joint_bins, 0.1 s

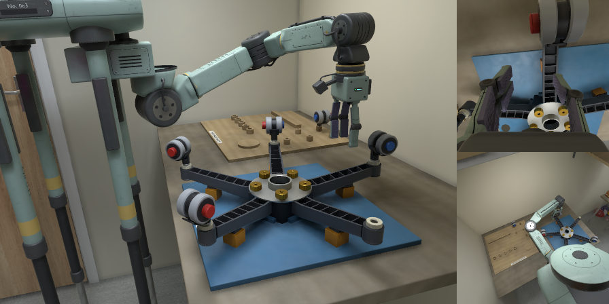R joints -16 110 82 93 -110 -96 -74, 656 -285 153, 1 0 -100, -11 -99 0, 63. Torso joints 600. Base. Camera 197 -978 419, 21 91 -35, 97 -25 -6

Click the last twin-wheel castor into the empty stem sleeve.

116 126 126 130 129 126 136 134 128 128 128 128
